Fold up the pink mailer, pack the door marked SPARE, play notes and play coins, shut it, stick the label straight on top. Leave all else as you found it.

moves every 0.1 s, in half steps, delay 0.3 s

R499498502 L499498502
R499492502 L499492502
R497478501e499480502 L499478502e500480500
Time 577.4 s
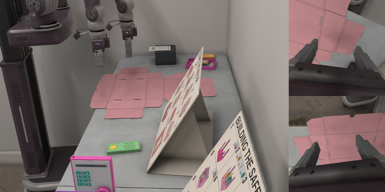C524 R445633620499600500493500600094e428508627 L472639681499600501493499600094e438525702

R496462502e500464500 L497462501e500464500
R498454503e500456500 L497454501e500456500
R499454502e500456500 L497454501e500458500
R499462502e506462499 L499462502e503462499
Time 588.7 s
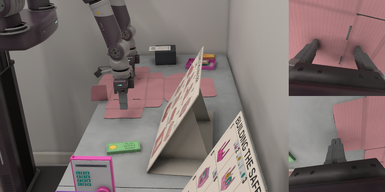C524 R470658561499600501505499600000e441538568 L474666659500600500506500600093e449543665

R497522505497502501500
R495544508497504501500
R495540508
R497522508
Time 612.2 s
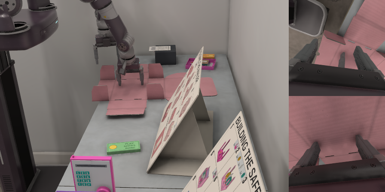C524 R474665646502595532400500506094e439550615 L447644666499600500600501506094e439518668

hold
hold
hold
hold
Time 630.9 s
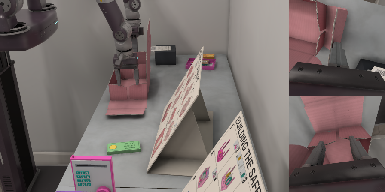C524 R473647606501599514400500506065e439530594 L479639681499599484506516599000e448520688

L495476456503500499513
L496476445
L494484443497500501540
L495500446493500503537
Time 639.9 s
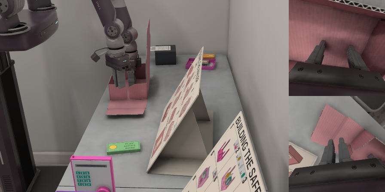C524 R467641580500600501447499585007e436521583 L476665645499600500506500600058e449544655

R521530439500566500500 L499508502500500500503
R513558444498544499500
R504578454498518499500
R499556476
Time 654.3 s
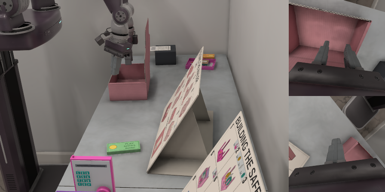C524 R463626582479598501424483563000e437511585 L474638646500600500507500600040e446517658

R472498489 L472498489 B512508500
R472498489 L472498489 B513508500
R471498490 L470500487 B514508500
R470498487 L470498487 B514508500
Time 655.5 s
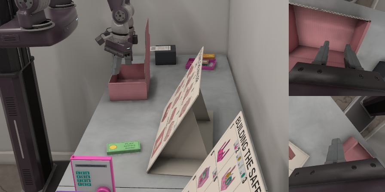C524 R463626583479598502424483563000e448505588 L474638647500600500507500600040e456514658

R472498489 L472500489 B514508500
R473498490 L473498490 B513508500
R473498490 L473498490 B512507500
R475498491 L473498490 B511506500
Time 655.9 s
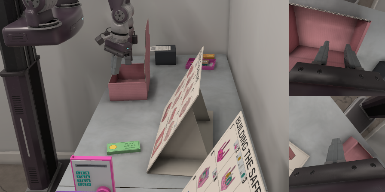C524 R463626582479598502424483563000e452504589 L474638647500600500507500600040e459513658

R475498491 L475498491 B510506500
R477498492 L479498491 B509506500
R481498492 L481498492 B509505500
R483498496 L483500493 B508505500
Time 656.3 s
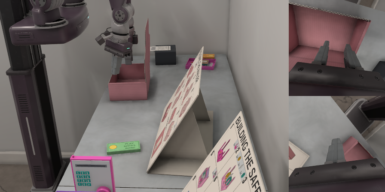C524 R463626583479598502424483563000e455503589 L474638647500600500507500600040e461513657

R486498496 L484500495 B507504500
R486498496 L488498497 B505503500
R488498497 L489498498 B504503500
R491498499 L489498498 B503502500
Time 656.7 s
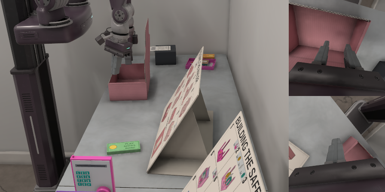C524 R463626583479598502424483563000e457503589 L474638647500600500507500600040e463512657

R494498501 B502501500
hold
hold
R499498502
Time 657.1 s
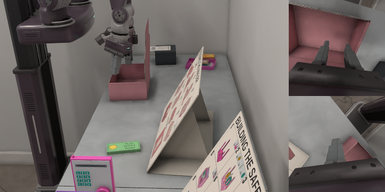C524 R463626583479598502424483563000e457502590 L474638647500600500507500600040e463512657

hold
hold
L506484549500488500495
L514472598500476500490
L516466618500472500500
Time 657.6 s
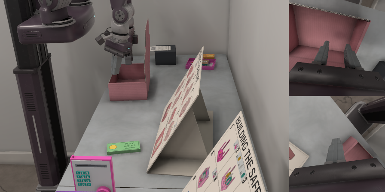C524 R463626583479598502424483563000e458503590 L474638647500600500507500600040e463512657

L516466618500472500496
L518466615500472500500
L526468610500470500500
L550480591500464500500
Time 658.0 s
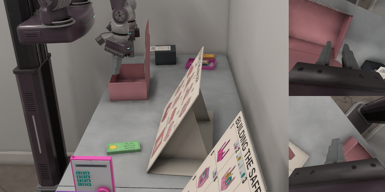C524 R463626583479598502424483563000e458503590 L477633667500600500490500600026e469505674

L575496568500460500500
L597510545500456500500
L608522528500454500497
L612528519500454500500
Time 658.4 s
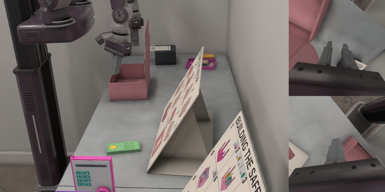C524 R463626583479598502424483563000e457503589 L484628688500600500466500594026e474502692

L614530515501452498500
L615530514501452498500
L615528514501452498500
L616530516499452497500
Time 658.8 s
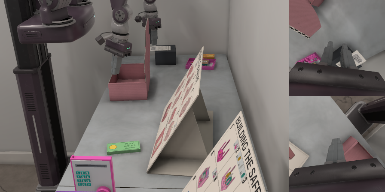C524 R463626583479598501424483563000e457502590 L507633693499600499437500578023e483513697

L612534519501454496500
L596548532501454496500
L577562546499456497500
L546548535499470497500
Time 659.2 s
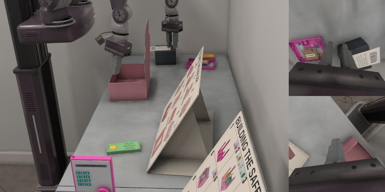C524 R463626583479598501424483563000e457502590 L532640697499600500414499551023e491530700

L516518515
hold
L498498499
hold
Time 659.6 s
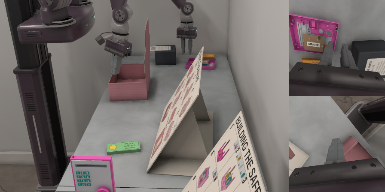C524 R463626583479598501424483563000e457502590 L546651704499600500404499527023e495546704

hold
L499520504
L501548510500502500500
L499558509
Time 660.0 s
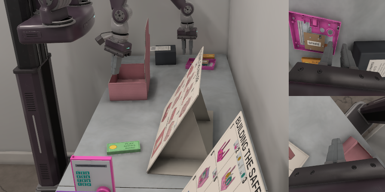C524 R463626583479598501424483563000e457502590 L546651704500600500404500527023e495546704

L499552504501502498500
L499536502
L497522501501500498477
L497508501
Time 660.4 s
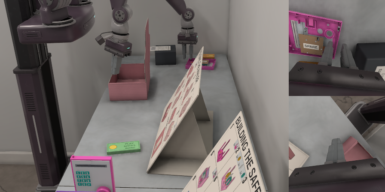C524 R463626583479598501424483563000e457502590 L546661705499600500404499528023e495557705

hold
hold
L497502501500500500500
hold
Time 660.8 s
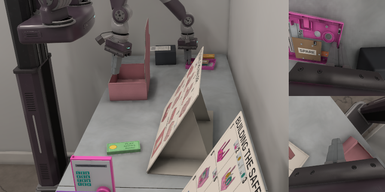C524 R463626583479598501424483563000e457502590 L546665705500600501404500528001e495560705

hold
L497494501
L497482501
L500458500
L497436501
L497422501
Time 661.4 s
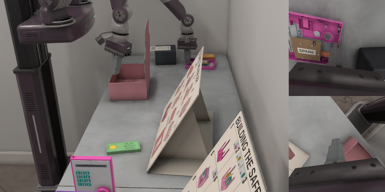C524 R463626583479598501424483563000e457503590 L546663705500600500404500528001e495559705

L497422501
L499446502
hold
hold
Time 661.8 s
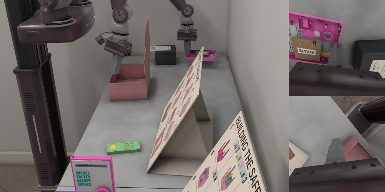C524 R463626583479598501424483563000e457502590 L546649705501600501404500529001e494544705

hold
L467458500500524500500
L435420498500550500500
L423400497500560500500
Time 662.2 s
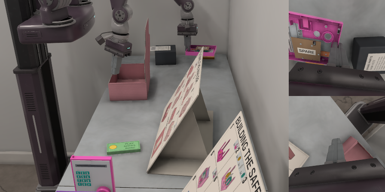C524 R463626583479598501424483563000e457502590 L547646706500600501404500528001e494542705

L420404498500560500500
L423404497500560500500
L425406498501560503500
L425408498501560503500
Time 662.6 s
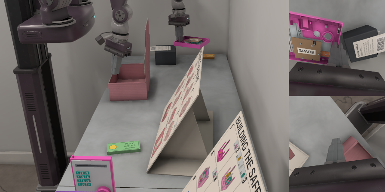C524 R463626583479598501424483563000e457502590 L532628705502600500423501564001e486517704

L420410498501560503500
L407424499501558503500
L395444500501558503500
L382474501501554503500
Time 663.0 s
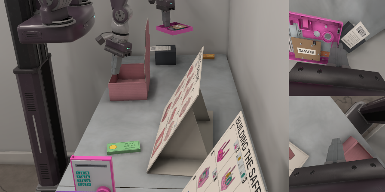C524 R463626583479598501424483563000e457503590 L516608704502600500459501591001e471496704

L375502497501546503500
L386528473501536503500
L408544444499528502500
L441556416499516502500
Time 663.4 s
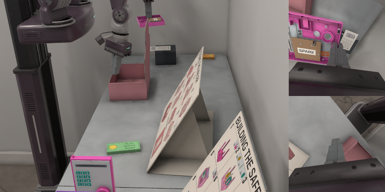C524 R463626583479598501424483563000e457503590 L492602704501600500497500600001e455485704

L470560396499504502500
L483564388
L484566386497498501500
L484564386
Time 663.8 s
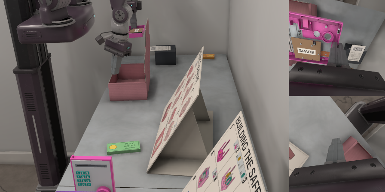C524 R463626583479598501424483563000e458503590 L479614687501600501509499600001e459489692

L484564386497498501500
L485564385497498501500
L485560392
L490536431496498499500
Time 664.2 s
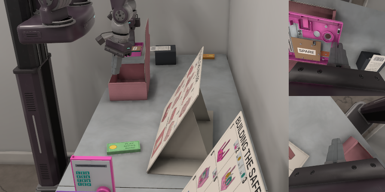C524 R463626583479598501424483563000e457502590 L476628663500600501508499600001e464502671

L495510475
hold
hold
hold
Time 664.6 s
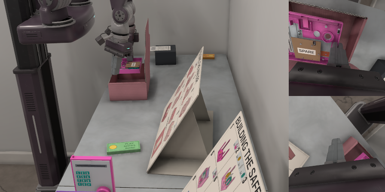C524 R463626583479598502424483563000e457502590 L475637649500600500506500600001e463511660

L498500499
R502506475499508497513 L500504500
R506522432496522495500 L505510503500502500500
R508532400496532492526 L508526503
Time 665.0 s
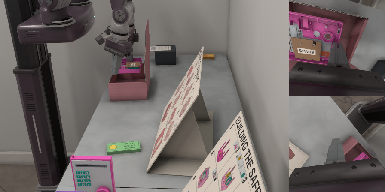C524 R463626583479598502424483563000e457503590 L475637649500600500507500600001e463511660

R511536388496536492500 L504550501
R511536385494536491513 L499566502
R510534390492534490500 L496570502
R510534390492534490513 L498570503
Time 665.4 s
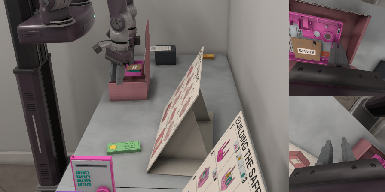C524 R465632564484599504438487577026e457509575 L476643649500600500507500600001e466517658

R510534390493536493500 L498570503
R511534388493536493513 L499556502
R511534388492536490500 L498532499
R511534388492536490513 L497514501
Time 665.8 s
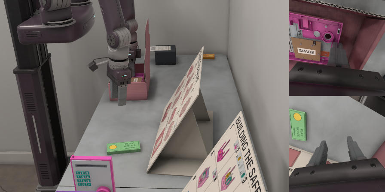C524 R468641540491600504460493591052e454520560 L476659649500600500507500600001e470532655

R510534387492536490500e492540468 L499506502e490512508
R507526413494528491500e495534468 L498508503500500500523e490512508
R503514459498514496500e491536485 Le494510501
Re494518501
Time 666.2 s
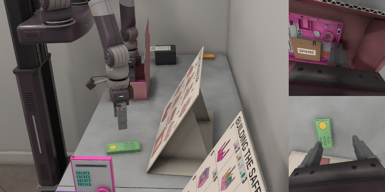C524 R472648516498600501485499599078e450533548 L476664649500600500507500600001e469537655

L499504502
R499496502 L499480502
L498440503
L493404507
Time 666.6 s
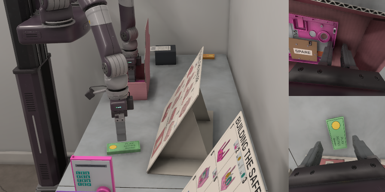C524 R472651511500600500491500600078e449538546 L476664649500600500507500600024e469537656

L487386513
L490400537500502500507
L498430575500506500500
L506460604502510501509
